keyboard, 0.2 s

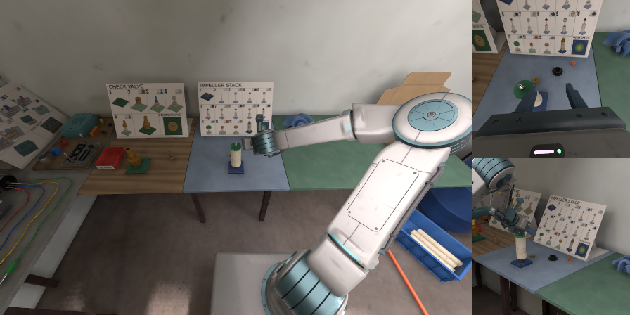R 67 543 583, -14 68 72, 98 0 20, 59. Camera 1525, 0 74 67, 100 0 0

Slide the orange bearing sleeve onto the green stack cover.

> d20 f20 w34 x19
